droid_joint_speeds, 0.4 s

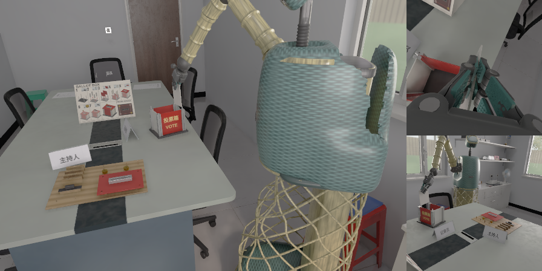R joints 143 19 -18 103 -108 -15 -60, 791 -629 306, 48 -47 -75, -70 -71 0, 2. Torso joints 681. Base. Camera 115 1123 780, 25 -88 -41, -97 -26 -3

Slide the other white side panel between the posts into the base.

[-0.03, 0.05, 0.04, -0.01, -0.09, -0.04, 0.06, 1.00, 0.000, 0.000, 0.000, 0.000]
